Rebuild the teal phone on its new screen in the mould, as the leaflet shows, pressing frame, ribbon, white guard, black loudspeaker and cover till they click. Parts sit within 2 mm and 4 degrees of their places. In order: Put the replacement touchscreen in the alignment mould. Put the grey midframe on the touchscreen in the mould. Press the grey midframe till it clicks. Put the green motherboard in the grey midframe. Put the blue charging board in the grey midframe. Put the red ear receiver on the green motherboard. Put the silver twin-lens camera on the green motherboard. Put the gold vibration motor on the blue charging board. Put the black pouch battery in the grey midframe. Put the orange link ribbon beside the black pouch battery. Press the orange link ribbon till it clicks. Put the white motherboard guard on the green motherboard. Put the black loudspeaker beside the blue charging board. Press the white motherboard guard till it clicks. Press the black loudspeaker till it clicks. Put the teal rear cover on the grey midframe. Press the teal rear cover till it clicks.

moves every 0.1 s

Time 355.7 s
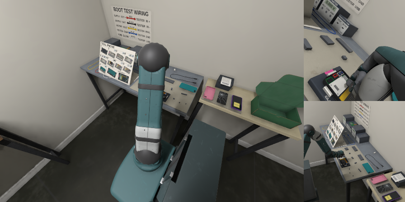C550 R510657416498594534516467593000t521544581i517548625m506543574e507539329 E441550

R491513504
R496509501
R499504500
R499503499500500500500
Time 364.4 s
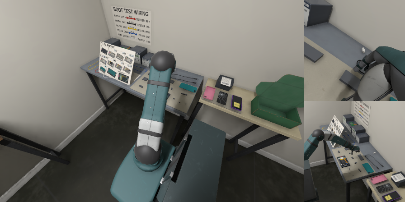C550 R532650455482597517547493588054t515500625i515594626m506543574e516554346 E441550

R489499548496503506500
R492499533498502504500t500499500
R496499517
hold
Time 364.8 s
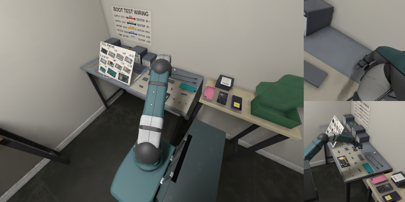C550 R528650469477596513550500587060t515496624i515598625m506543574e515566356 E441550

R499500501500500500500
hold
hold
hold
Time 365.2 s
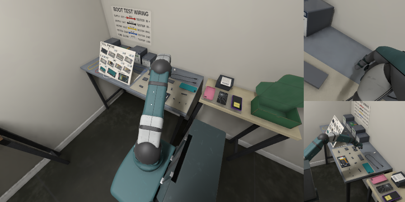C550 R528650470477596513550501587060t515496625i515598625m506543574e515566356 E441550

B494500500
B482500500
B469500498
B458500494
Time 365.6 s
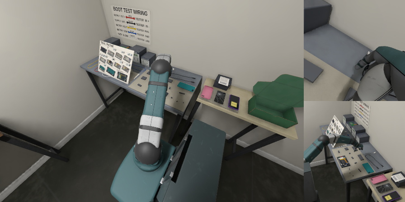C550 R528650470477596513550500587060t515496625i515598625m506543574e513566357 E441550

B450501494
B442501495
B438501496
B435501498
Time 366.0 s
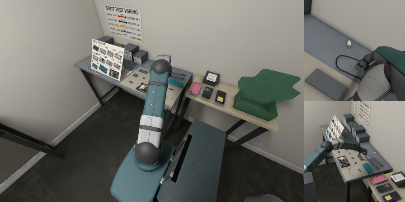C550 R528650470477596513550500587060t515496625i515598625m506543574e512566358 E441550

B436501498
B440501499
B446501499
B454501500
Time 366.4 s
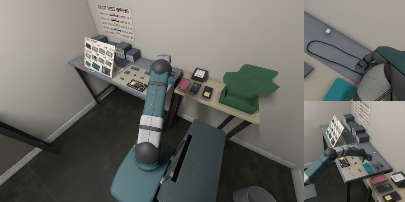C550 R528650470476596513550500587060t515496625i515598625m506543574e513566357 E441550

B464501501
B476501502
B489501502
hold
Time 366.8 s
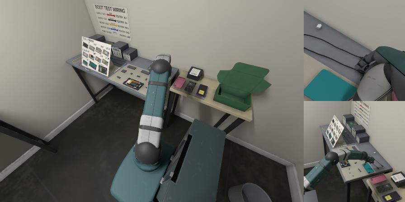C550 R528650470476596513550500587060t515496625i515598625m506543574e515566356 E441550

hold
hold
hold
R501510498 B500500500
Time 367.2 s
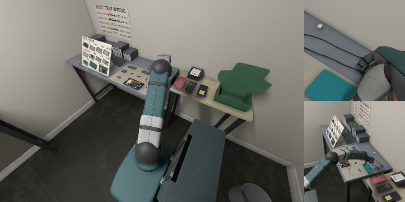C550 R528650470477596513550500587060t515496625i515598625m506543574e515566356 E441550

R502519497
R502520498
R501515499501500500500
R500508500
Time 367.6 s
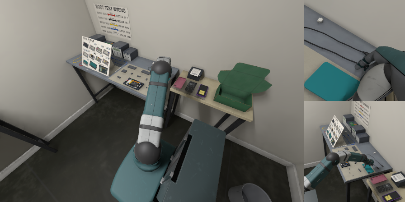C550 R529658469477596513550500587060t515496625i515598625m506543574e516569357 E441550

hold
hold
hold
R500507500
R500514499
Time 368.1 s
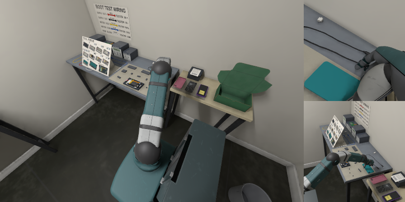C550 R529659469477596514550500587060t515496625i515598625m506543574e516570358 E441550

R500515500499500500500
R500511500
R500506500
hold
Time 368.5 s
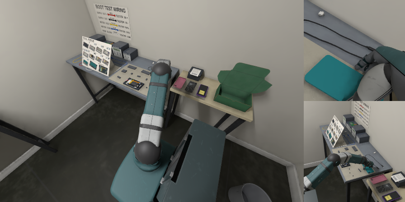C550 R529664469477596513550501587060t515496625i515598625m506543574e516572359 E441550

hold
Rt500504500i500495500
hold
Rt500504500i500495500
Rt500504500i500495500
Rt500504500i500495500
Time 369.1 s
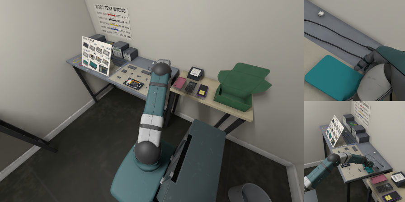C550 R529664469477596513550500587052t515500625i515591625m506543574e516572359 E441550

Rt500504500i500495500
Rt500504500i500495500
Rt500501500i500499500
Rt500504500i500496500m500500499
Rt500509500i500492500m500500497
Ri500491500
Rt500511500i501489500m500500497
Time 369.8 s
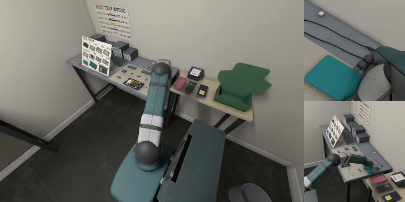C550 R529664469477596513550500587047t515504624i515587625m506544572e516572359 E441550

Rm500500497
Rm500500497
Rm500500497
R500500500
R500495500m500500497
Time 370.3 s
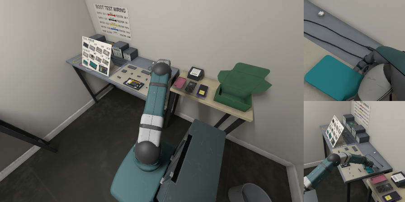C550 R529664469477596513550500587047t516504624i515587625m506544568e516572359 E441550

R500490500
R500491500m500500497
hold
hold
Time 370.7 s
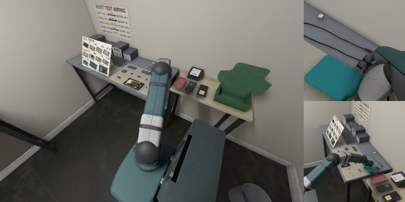C550 R529661469477596513550500587046t515504624i516587625m506544564e516571358 E441550

Ri500489500m500501498
R499499499
R499493500
R499485498
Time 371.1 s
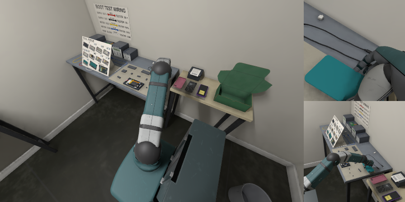C550 R529659469477596513550500587047t515504624i515587625m506545563e516570358 E441550

R498479485
R496478469
R493482453
R491488445
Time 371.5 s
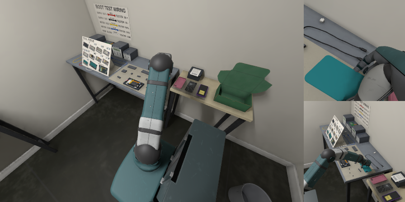C550 R527651454477596514550500587047t515504624i515587625m506545562e514557349 E441550

R492493452
R494496466
R497499483499501501500
hold
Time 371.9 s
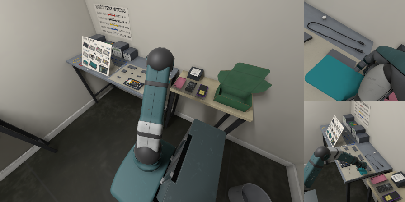C550 R525649442477596514551500586047t515504624i515587625m506545562e513547339 E441550

R500500499499500500500
hold
hold
B506500500
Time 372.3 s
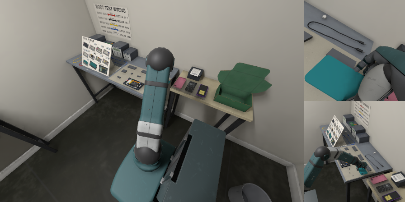C550 R525649442477596513551500586047t515504624i515587625m506545562e513547339 E441550

B516500500
B527500500
B537500499
B547500499
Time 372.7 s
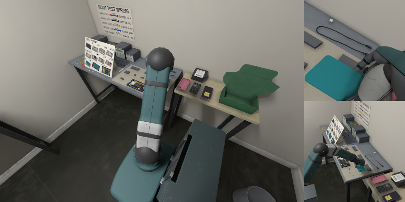C550 R525649442477596513550500586047t515504624i515587625m506545562e514547338 E441550

B555500499
B561500500
B565500500
B567500500
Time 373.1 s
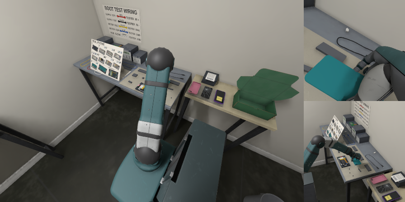C550 R525649442477596513550500586047t515504624i515587625m506545562e516547337 E441550

B568500500
B566500500
B561500500
B555500500
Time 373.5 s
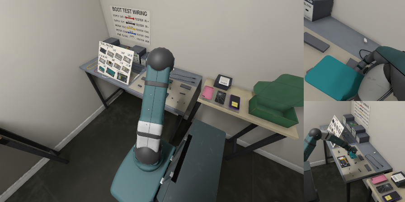C550 R525649441477596513551500586047t515504624i515587625m506545562e516547337 E441550

B548500500
B540500500
B529500500
B518500500
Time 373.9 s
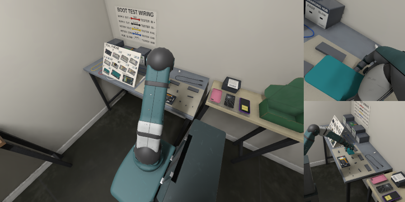C550 R525649441477596513551500586047t515504624i515587625m506545562e514547338 E441550

hold
hold
R501499499499499500500 B500500500
R500497497496494496500
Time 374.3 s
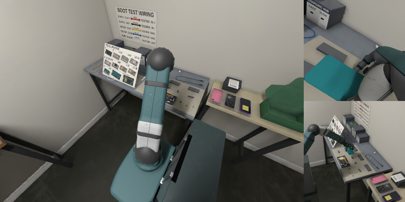C550 R525649441477597511549501587047t515504624i515587625m506545562e513547339 E441550

R500495494492488492500
R502491489487481489500
R502488486484475487500
R501488485482471486500
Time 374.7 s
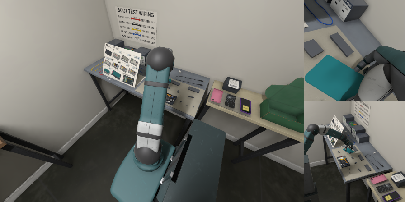C550 R527645435495599488522513597047t515504624i515587625m506545562e513546338 E441550

R501488485482469488500
R501488484482468489500
R500489483483468491500
R500490483483467493500
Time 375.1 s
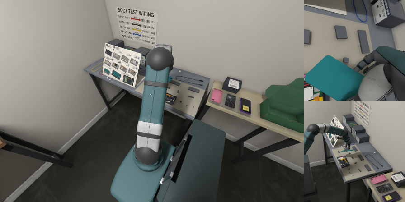C550 R528640427522592468480537591047t515504624i515587625m506545562e512547339 E441550

R500492484483467494500
R500494485484466496500
R500496485484466498500
R501498485484466500500
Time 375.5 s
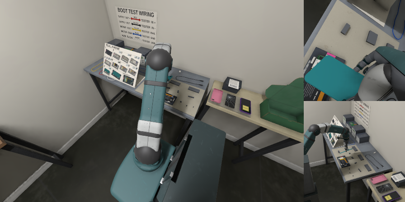C550 R529637421545582465443557559047t515504624i515587625m506545562e512549341 E441550

R501501485485466501500
R501503486485465503500
R501504486485465505500
R501506488485466507500
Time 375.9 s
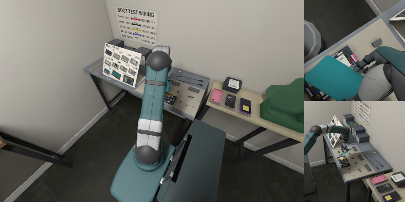C550 R531638415557578474421561510047t515504624i515587625m506545562e512552345 E441550

R501508488486467509500
R502509489487467511500
R502511490487467513500
R502513491486468514500
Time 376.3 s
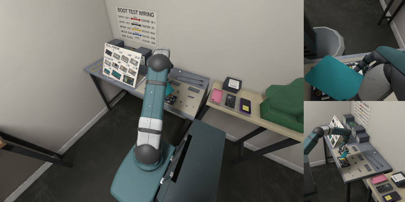C550 R531643411553584486420544459047t515504624i515587625m506545562e513557350 E441550

R502513491487469516500
R503513491488470518500
R503512492489473519500
R501508495492484512500
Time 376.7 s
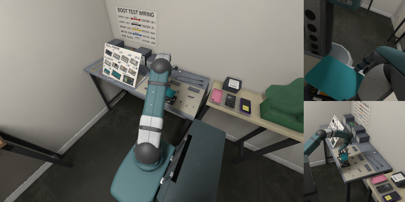C550 R532648407535593489437515423047t515504624i515587625m506545562e515565355 E441550

R499503499497494504500
hold
hold
R502509497496492507500
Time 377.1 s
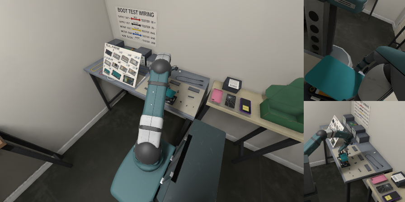C550 R532649407533594489440512421047t515504624i515587625m506545562e515566356 E441550

R503519495494485513500
R502522497495489510500
R500518499
R499510499
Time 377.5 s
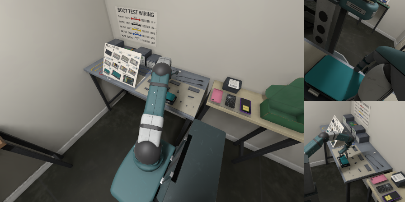C550 R532657406523596486450500414047t515504624i515587625m506545562e517572359 E441550

hold
R500500500
hold
R500501500
R499504500501499500500
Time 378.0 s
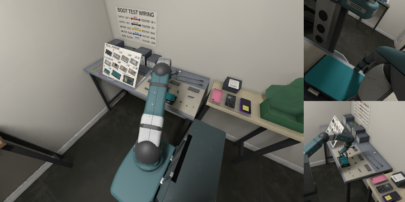C550 R532658406523596487450500414047t515504624i515587625m506545562e517573359 E441550

R499508500
R499506500
hold
Rt499510500i501489500
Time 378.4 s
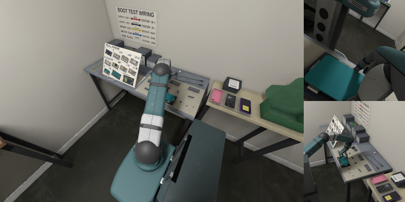C550 R532660406523597487450501413047t515504624i515587625m506545562e516573360 E441550

hold
Rt499508500i501492500
Rt500503500i500497500
Rt501499500i500501500
Rt501497500i500503500
Rt501495500i500505500
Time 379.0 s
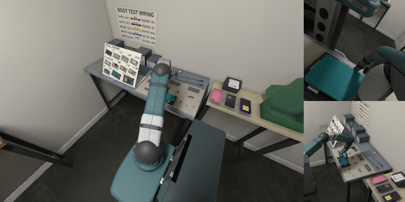C550 R532660406523597487450501413051t515501624i515589625m506545562e516573360 E441550

Rt500494500i500507500m500499505
Rt500498500i500505500m500499506
R500500500i500502500m500501507
Rm500500506
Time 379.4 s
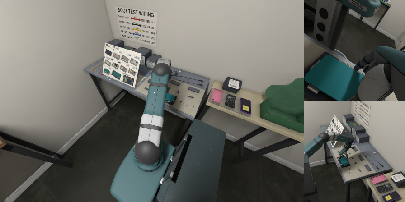C550 R532660406523597488450501413056t515498624i515595625m506544569e516573360 E441550

Rm500500505
Rm500499504
hold
hold
R500491500
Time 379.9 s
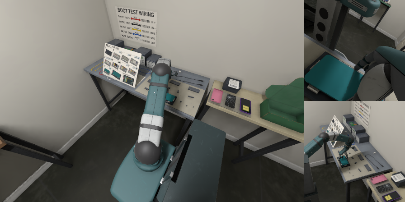C550 R532660406523597488450501413055t515499624i515595625m506543574e516573360 E441550

R500483500
R500478500
R500478500
R500486500
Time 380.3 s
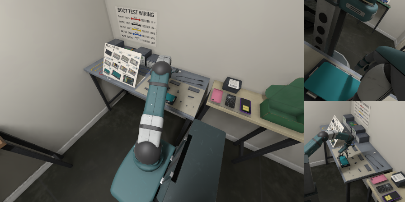C550 R532652406523597488450501413055t516499624i515595625m506543574e516569358 E441550

hold
hold
hold
R500497499503505495500
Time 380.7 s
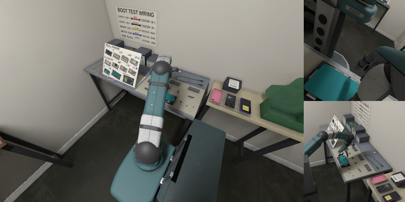C550 R532651406523597488450501413055t515499624i515595625m506543574e516569357 E441550

R499494498507512489500
R499489497511519484500
R499487497514524482500
R499486497516527482500
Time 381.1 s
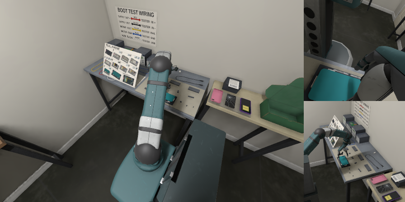C550 R532647405541591494432525431055t516499624i515595625m506543574e514559350 E441550

R500486497517529484500
R501486497517531486500
R502487497517532488500
R502489498517532491500
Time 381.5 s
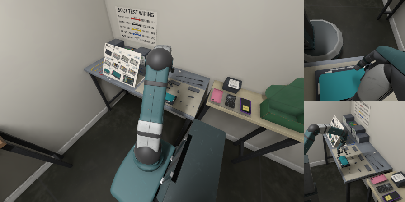C550 R532641404557582493419554476055t516499624i515595625m506543574e512547339 E441550

R502490498518533493500
R501492498519533495500
R501493498519533497500
R501495499519533499500
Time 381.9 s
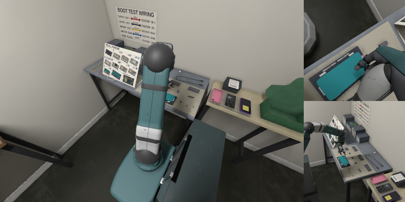C550 R533637403558580487426559532055t516499624i515595625m506543574e511538327 E441550

R502497499519532501500
R501499498519532503500
R501501498520532505500
R501503498521531507500
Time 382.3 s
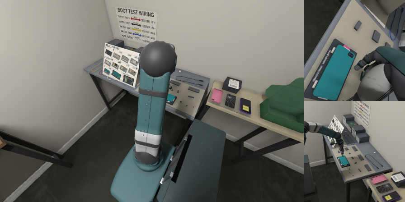C550 R534637403547587485451540577055t516499624i515595625m506543574e510533317 E441550

R502505498521530508500
R502507497522529510500
R502508497523528512500
R502508496523527513500
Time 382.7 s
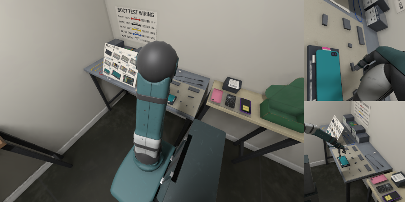C550 R534640402529596498487506599055t516499624i515595625m506543574e509531310 E441550

R502509496523526514500
R502509496524524515500
R502509496523521515500
R502509497518516512500
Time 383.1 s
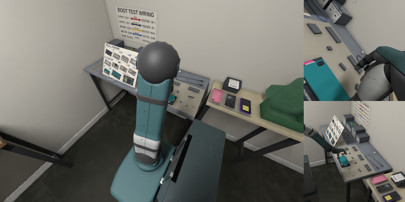C550 R534644401510597524525475593055t516499624i515595625m506543574e510531310 E441550

R502509498513510509500
hold
R500502500502501501500
hold
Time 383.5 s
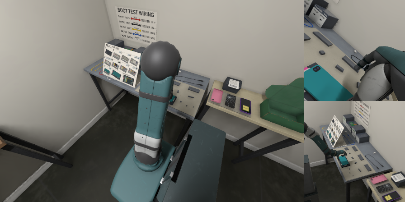C550 R534646401504594534536466587055t516499624i515595625m506543574e511532313 E441550

hold
hold
Rt516509502i501508498m500500506
Rt545535495i504524492m498511531
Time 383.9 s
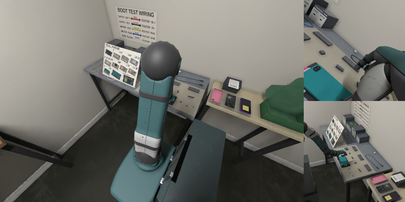C550 R534646401504594534536466587053t525503626i516599624m506543578e511532313 E441550

Rt556562478i508535484m497553551
Rt537579459i510539474m498597529
Rt499574455m500597495
Rt483548469
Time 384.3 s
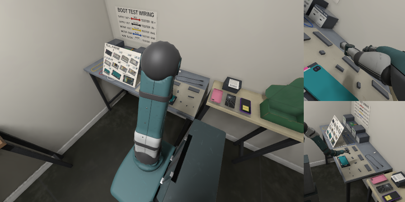C550 R534646401504594534536466587037t571590583i526641599m504642613e511532313 E441550

Rt487519487i501501498m501512492
Rt498500501i497488511m500493505
Rt496487510i491460527m499454520
Rt487473513i491427527m500413499
